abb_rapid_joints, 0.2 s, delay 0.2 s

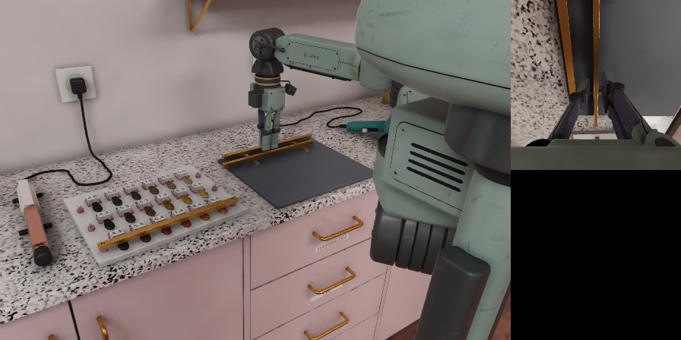R joints 57 105 -90 76 -75 94 112, 793 -186 60, -1 0 -100, -100 4 1, 20. Torso joints 565. Base. Camera 0 416 476, 73 -52 -45, -58 -82 1
MoveAbsJ [57.1,104.6,-89.9,76.0,-75.5,94.0,111.7], vmax, fine, tool0;
g_MoveTo 20.0;
Set_torso [565.1];
Set_base [0.0,0.0,0.0];

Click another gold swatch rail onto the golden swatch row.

MoveAbsJ [57.4,104.0,-90.6,74.4,-76.2,93.5,109.6], vmax, fine, tool0;
Set_base [-0.1,-0.1,0.0];
